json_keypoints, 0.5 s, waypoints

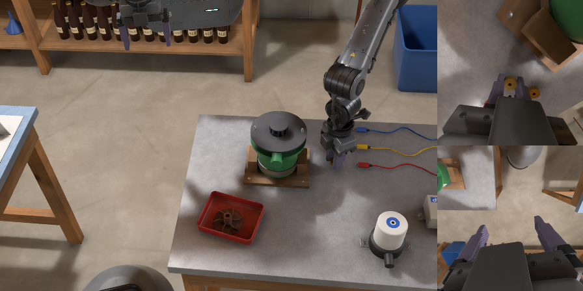R 299 -112 1158, 0 0 -100, 0 -100 0, 94. L 477 359 826, 0 0 -100, -95 -32 0, 24. Base. Camera 1409 34 1973, -67 1 -74, 8 100 -6
{"right": {"points": [298.8, -112.3, 1277.8, 299.2, -55.2, 1157.8, 298.8, -169.2, 1157.8]}, "left": {"points": [476.4, 359.8, 946.1, 455.7, 352.2, 826.1, 497.8, 366.2, 826.1]}, "base": [0.0, 0.0, 0.000]}

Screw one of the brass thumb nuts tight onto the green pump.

{"right": {"points": [298.9, -112.1, 1277.8, 299.3, -55.1, 1157.9, 298.9, -169.1, 1157.8]}, "left": {"points": [473.7, 338.6, 1080.9, 465.5, 333.1, 960.9, 482.9, 343.8, 961.0]}, "base": [0.0, 0.1, 0.000]}
